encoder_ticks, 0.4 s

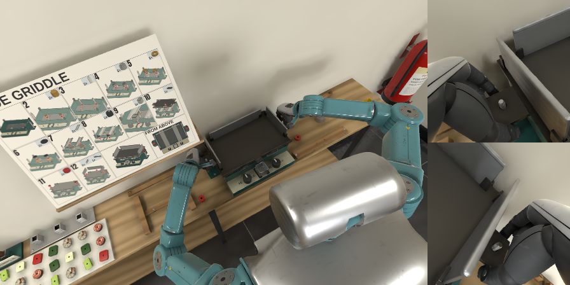R joints 85 60 -73 116 54 -75 57, 544 -264 74, -1 0 -100, 100 -1 -1, 22, tips 15 20 124, 15 71 125, 6 44 72. L joints 50 30 -31 115 41 -86 54, 546 117 74, 0 -42 -91, -100 1 0, 25, tips 15 -19 125, 15 -73 125, 6 -44 75. Torso joints 242. Base. Camera 71 209 912, 54 -16 -83, -45 -88 -12
3015,2729,1218,3366,2666,1190,2698,22,15,20,124,15,71,125,6,44,72,2620,2385,1699,3361,2517,1071,2666,25,15,-19,125,15,-73,125,6,-44,75,242,0,0,2048

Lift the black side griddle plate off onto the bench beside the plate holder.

3020,2729,1221,3367,2672,1185,2696,7,15,29,123,16,63,124,6,44,67,2624,2384,1700,3363,2519,1066,2668,7,16,-28,123,16,-63,123,6,-44,71,242,0,0,2048
